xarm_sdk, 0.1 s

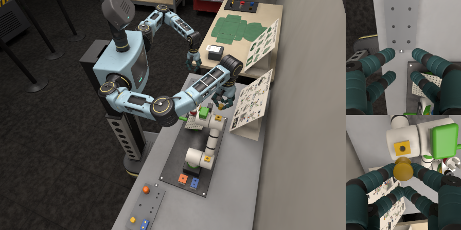R 550 -115 1186, 0 0 -100, -94 33 0, 11, tips 18 -14 130, 19 14 131, -19 6 130, -19 -5 130. L 350 331 1014, 0 0 -100, 99 -16 0, 21, tips 18 19 131, 19 -18 131, -19 -18 131, -19 18 131. Base. Camera 486 -736 1896, -17 58 -80, 98 21 -6
right.set_servo_cartesian([550.4, -114.9, 1186.3, -180.0, 0.3, -109.4])
right.set_gripper_position(85)
right.move_thumb(18.5, -13.7, 130.2)
right.move_index(18.6, 13.7, 130.5)
right.move_middle(-18.6, 6.1, 130.1)
right.move_ring(-18.6, -5.3, 130.1)
left.set_servo_cartesian([349.8, 330.9, 1014.0, 179.8, -0.2, 80.5])
left.set_gripper_position(158)
left.move_thumb(18.2, 18.5, 131.0)
left.move_index(18.6, -18.4, 130.8)
left.move_middle(-18.6, -18.3, 130.9)
left.move_ring(-18.6, 18.3, 131.0)
base.move(0.0, 0.0, 0.0)

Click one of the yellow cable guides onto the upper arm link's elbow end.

right.set_servo_cartesian([548.7, -121.7, 1159.8, -180.0, 0.3, -109.4])
right.set_gripper_position(1)
right.move_thumb(18.5, -5.8, 127.3)
right.move_index(18.6, 1.5, 125.3)
right.move_middle(-18.6, -5.1, 124.6)
right.move_ring(-18.6, 5.4, 124.6)
left.set_servo_cartesian([349.8, 330.7, 1014.0, 179.8, -0.2, 80.5])
left.set_gripper_position(157)
left.move_thumb(18.2, 18.5, 131.1)
left.move_index(18.6, -18.8, 130.8)
left.move_middle(-18.6, -17.9, 130.9)
left.move_ring(-18.6, 17.6, 131.3)
